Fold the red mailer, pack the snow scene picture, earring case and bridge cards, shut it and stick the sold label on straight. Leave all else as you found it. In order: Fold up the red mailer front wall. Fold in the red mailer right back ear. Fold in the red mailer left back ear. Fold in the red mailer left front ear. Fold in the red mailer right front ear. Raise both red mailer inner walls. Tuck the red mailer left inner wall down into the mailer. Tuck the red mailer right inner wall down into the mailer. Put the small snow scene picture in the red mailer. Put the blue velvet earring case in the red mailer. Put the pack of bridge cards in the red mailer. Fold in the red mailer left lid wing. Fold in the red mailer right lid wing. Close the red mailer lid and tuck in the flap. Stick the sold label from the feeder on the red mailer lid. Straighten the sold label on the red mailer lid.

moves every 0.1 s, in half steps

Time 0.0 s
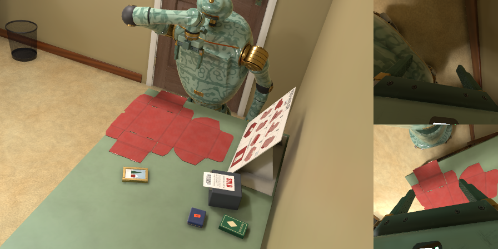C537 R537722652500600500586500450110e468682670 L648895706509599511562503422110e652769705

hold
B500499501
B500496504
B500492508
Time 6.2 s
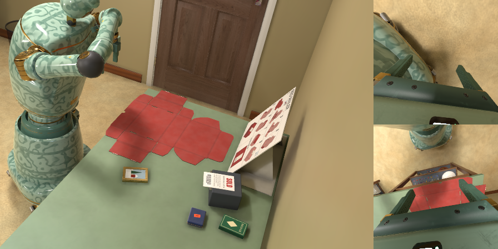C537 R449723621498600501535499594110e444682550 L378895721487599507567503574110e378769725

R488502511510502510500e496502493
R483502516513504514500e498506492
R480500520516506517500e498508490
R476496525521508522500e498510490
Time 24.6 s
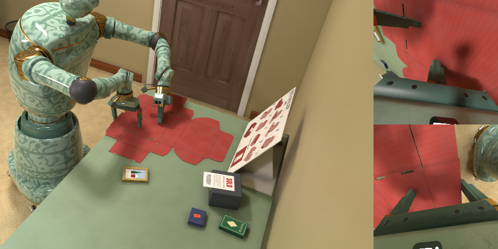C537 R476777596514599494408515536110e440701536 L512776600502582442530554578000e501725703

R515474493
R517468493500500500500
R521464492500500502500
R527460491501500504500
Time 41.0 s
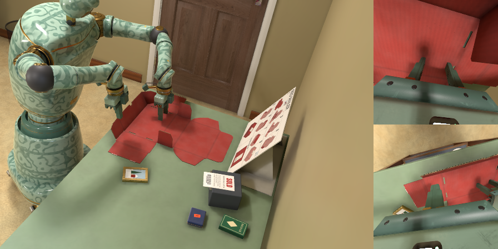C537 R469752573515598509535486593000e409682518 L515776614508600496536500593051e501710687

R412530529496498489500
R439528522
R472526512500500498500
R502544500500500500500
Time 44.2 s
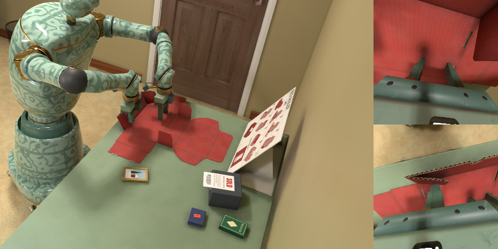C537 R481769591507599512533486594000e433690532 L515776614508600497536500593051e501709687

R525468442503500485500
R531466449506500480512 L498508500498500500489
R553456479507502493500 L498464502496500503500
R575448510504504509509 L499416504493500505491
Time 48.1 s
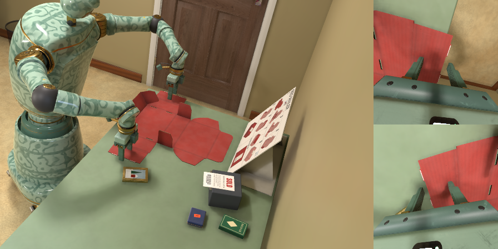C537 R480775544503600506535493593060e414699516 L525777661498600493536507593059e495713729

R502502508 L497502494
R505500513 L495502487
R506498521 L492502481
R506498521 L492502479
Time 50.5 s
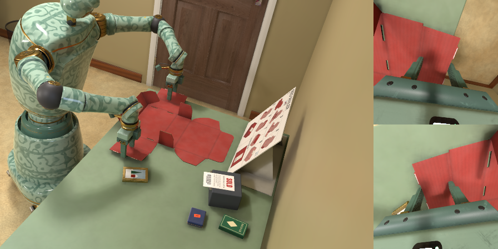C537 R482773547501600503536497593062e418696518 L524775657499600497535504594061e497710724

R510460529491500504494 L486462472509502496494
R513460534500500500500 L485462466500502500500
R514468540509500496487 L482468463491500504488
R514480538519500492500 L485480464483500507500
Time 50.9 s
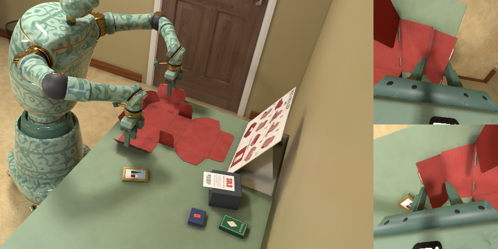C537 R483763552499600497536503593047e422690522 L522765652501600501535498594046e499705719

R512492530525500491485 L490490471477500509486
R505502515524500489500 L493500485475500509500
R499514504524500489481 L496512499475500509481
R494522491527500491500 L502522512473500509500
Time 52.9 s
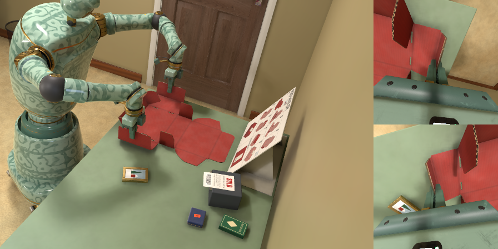C537 R485761556504600508536491593002e420690521 L521763648497600491535509593002e498703720

R511456537485500507500 L485456464517500493500
R515454544483500507500 L481456457515500495500
R521458555485500507500 L479460447515500495500
R524464560487500507500 L476464441513500495500
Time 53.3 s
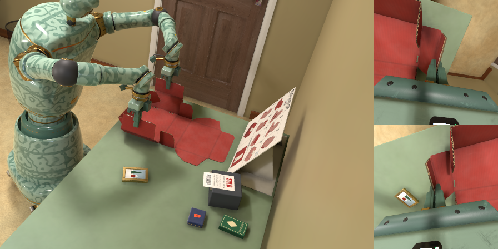C537 R488751564497600491535509593002e429681532 L518753640503600508535491593002e499693706

R522474561489500504500 L476474440511502496500
R521484555491502504500 L479484445509502496500
R516492540494502503500 L484492462506500497500
R509496523 L490496480
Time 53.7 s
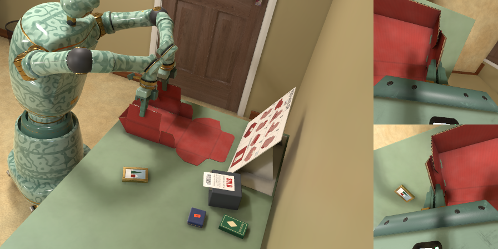C537 R492747574494598483535518592002e437676544 L514749630506599516535483592002e498688691

L494498491
L497498494498502500500
R498500502
hold
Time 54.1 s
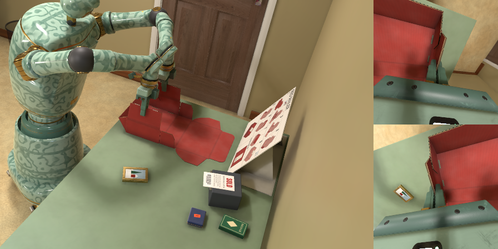C537 R493747575494598483535518592002e437676545 L513749628506598517535482592002e498687690

R498500498504502499500 L499500504496500501500
R489506476517502495500 L507504527485500505500
R478516451531502490528 L516512552471500510528
R474528440538502488500 L523522563462500514500
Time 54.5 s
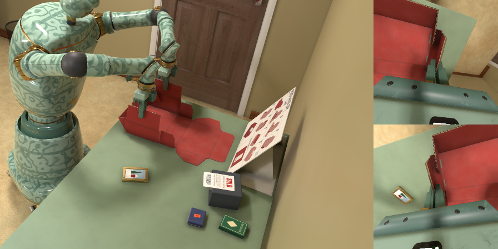C537 R491747570498600494535507593004e432679536 L515750634503600507535493593020e499691701

R474534442540502488538 L524526560460500514522
R477514447534502487500 L521512553466500513500
R480492459525502491500 L514490542475500509500
R489454476 L509454525
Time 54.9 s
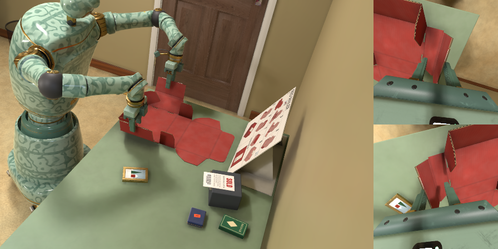C537 R487751560506598516535483592042e417689520 L519753644495599484535517592042e497701722

R496426489500500500500 L507428513502500500500
R500438500 L504440501
R502470508498500500493 L505472493504500497500
R512492528500500500500 L520494478505500495500
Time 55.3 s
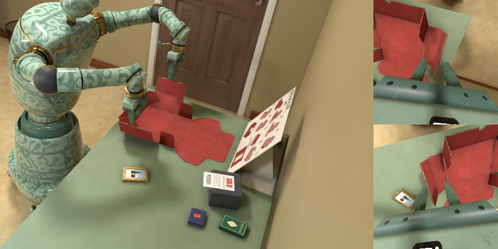C537 R486740558507598518535481592042e416684521 L521742646494598483535518592042e496695722

R520498551502500498486 L537502458507500493500
R530506580505500495500e543492530 L555508436508500488500
R538512603507500495489e555494540 L570516419509498484503
R542516610509502492500e559500543 L578520409511498482500
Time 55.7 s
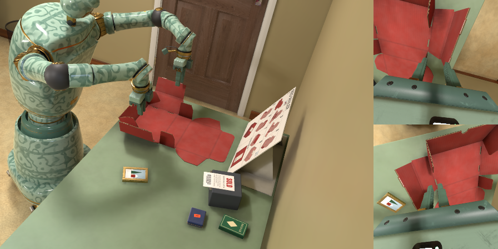C537 R492741574509597521535478591012e424683527 L532743633502599489536510593045e500695705

R539518604509502492500 L574522412510498480500
R528524580507500495500 L554520434507500484500
R518532551505500495495 L533522461504500489500
R514562540503500493500 L517542482
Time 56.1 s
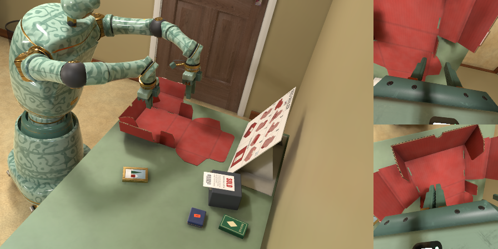C537 R498745590512596525535473590004e434685534 L543747620510599495536501593045e500698684

R512594538503502493495 L508558490
R512612540503502493500 L503544495499500496500
R512604538503500493500e530552519 L500516498
R505564526503500495500
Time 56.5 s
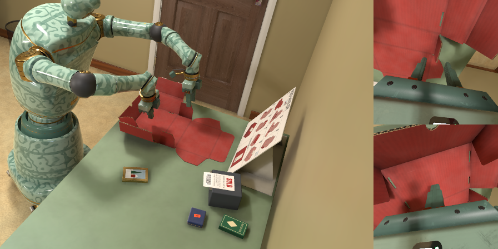C537 R502767599516595526534469589000e441696538 L545757618513599495536500593045e500703683

hold
hold
hold
hold
hold
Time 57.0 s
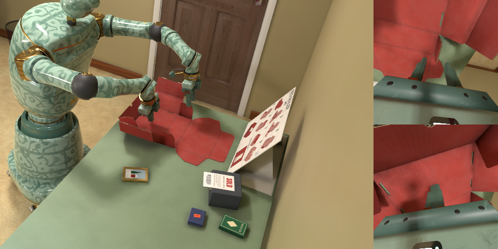C537 R502770600517595527534468588000e441698538 L545756618513599495536500593045e500703683

hold
L498496502
hold
hold
hold
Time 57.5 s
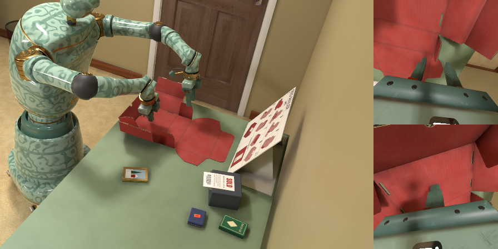C537 R502770600517595527534468588000e441698538 L545756618513599495536500593045e500702683

R503510495498498500500 L504524497500498502496
R507520493 L507548495
R505528495498498500500 L507554495500500502496
R502526498 L502536498500500500500
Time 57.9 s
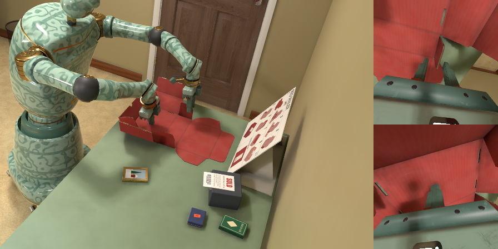C537 R503774599517595526533469589000e442700539 L546765617512599495535500594037e500707681

R498514500 L498516500500500498496
hold
L502502502500500500496
R498512500
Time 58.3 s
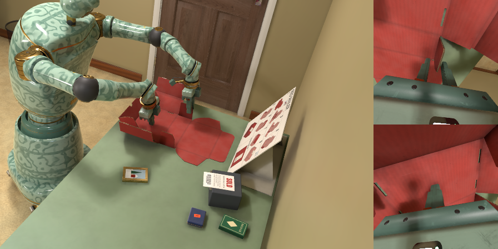C537 R503774599517595526533469589000e442700539 L546766618513599495535500594029e500708681

L500498500500500500496
hold
L500500500500500500496
L500500500
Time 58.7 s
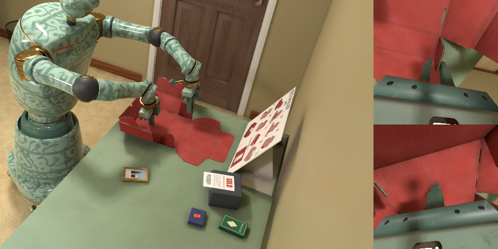C537 R503774599517595526533469589000e442700539 L546766618513599495535500594021e500709681

L500500500500500500496
hold
L500498500500500500496
hold
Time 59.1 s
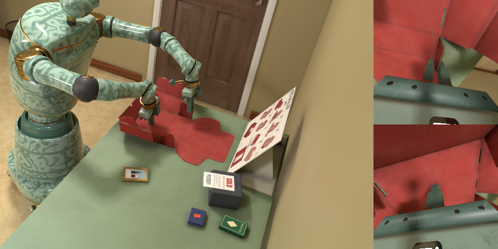C537 R503774599517595526533469589000e442700539 L546766618513599495535500594013e500709681

L500498500500500500497
L500500500
L500500500500500500497
hold
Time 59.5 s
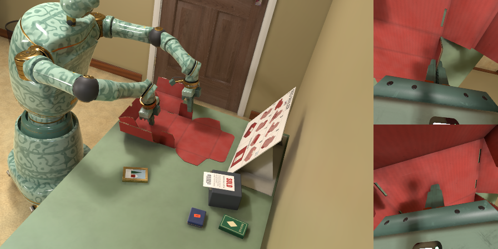C537 R503774599517595526533469589000e442700539 L546766617513599495535500594003e500708681

L500500502500500500497
hold
hold
L502500502502500500506
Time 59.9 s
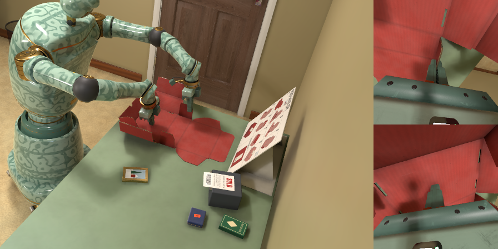C537 R503774599517595527533469589000e442700539 L546766617512599494535501594002e500709681

hold
hold
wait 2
L489490504
L477480507
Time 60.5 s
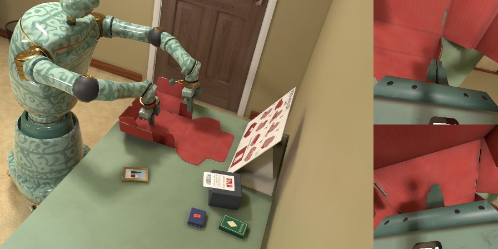C537 R503774599517595527533469589000e442700539 L545766618513599495535500594003e500708682

L460472512
R500512498 L446470517
L436478519
L430488518
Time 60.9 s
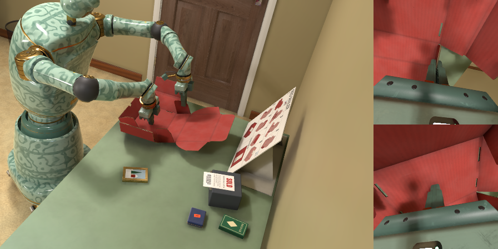C537 R503774600517595527533469589000e442700539 L536761621516599496534499594003e501704691

L428502518
L428518518499502506506
L434534517
L446544515
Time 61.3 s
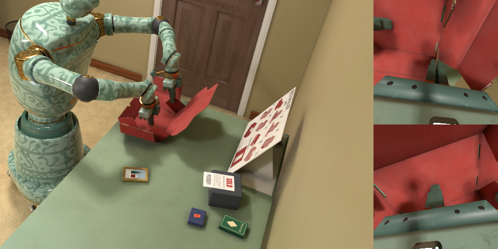C537 R503774600517595527533469589000e442701539 L525762625516599495533500594003e501702699

L461546510
L476544505
L486538501
L494530499
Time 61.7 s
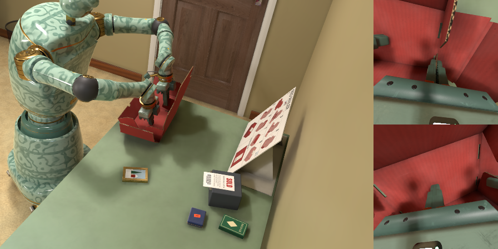C537 R503774600517595527533469589000e442701539 L517769628514599495534500594003e501705701

hold
hold
hold
R495464483492482500515
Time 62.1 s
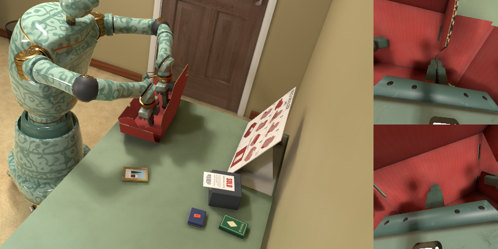C537 R503774599517595527533469589000e442701539 L517770628514599495534500594003e501705702

R488418468484462499530
R482392463481452498500
R477400466484448499515 L500508500500502502506
R475426468484444501500
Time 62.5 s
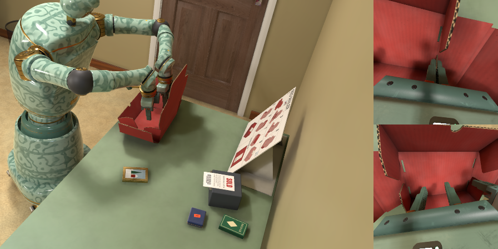C537 R500758593513597520508479597044e438691536 L518770627513599495535500594003e502706701

R476454472486442501514 L500508500500500502500
R477472474488440500500
R477482474488440500515
R477486474488440500500
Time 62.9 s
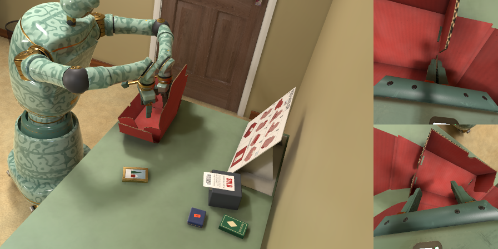C537 R494749587505599514461489591074e435690534 L518770627513599495535500594003e502706702

R477486476488440500514
R477488476488440500500
R477488476488442500514
R477490476488442502500
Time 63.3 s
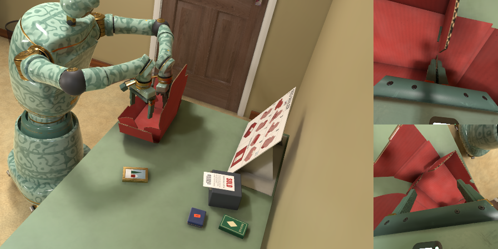C537 R490746582502600508429496571101e433691531 L518770627513599495535500594003e502706702

R479492476490444502506
R482498481492456500500
R486504489494470499500
R489516496496482501500
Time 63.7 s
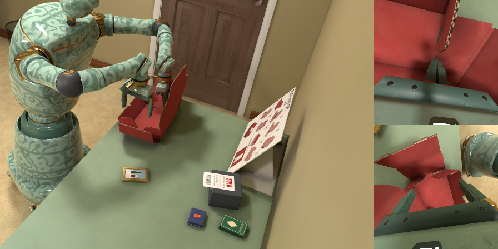C537 R485745577501600501408500539108e431692529 L518770627514599495535500594003e502706702

R490526500498490500500
R492520500
hold
hold
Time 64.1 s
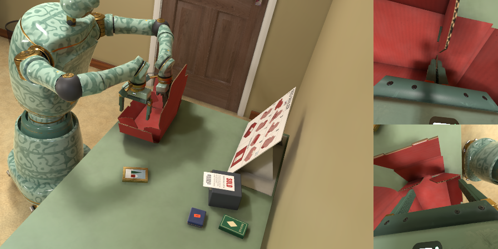C537 R484749577501600500406501535108e430694528 L518770627513599495535500594003e502706702

hold
hold
hold
R502502502
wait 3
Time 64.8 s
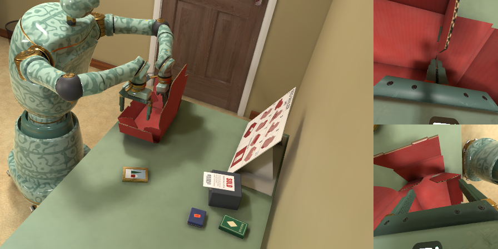C537 R484749577500600500406501535108e431694528 L518770627513599495535500594003e502706702

R500522498500496502500
R502542498500494502500e504520497
R513536493
R527516491
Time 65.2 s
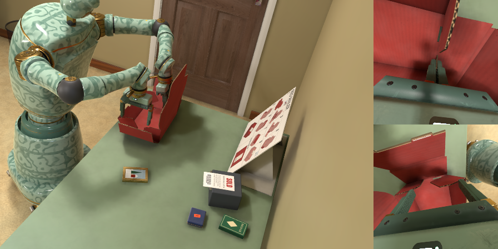C537 R486755576499600500405500532108e432697528 L517770627513599495535500594003e502706702

R533508490
R531508490500500500497
R523510491
R515514493498500498482
